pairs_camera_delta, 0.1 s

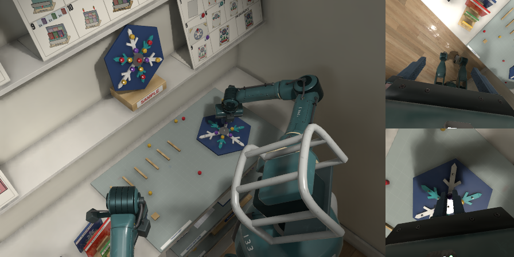R 144 -34 1710, -3 41 91, 99 -9 7, 14. L -147 288 1015, 1 63 77, 27 -75 61, 110. Base. Camera 1354, -1 -64 -77

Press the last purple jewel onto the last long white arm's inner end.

R: position x=+0 y=+2 z=+5 grip=-14 | L: position x=+0 y=+0 z=+0 | base forward=+0 left=+0 turn_left=+0.0
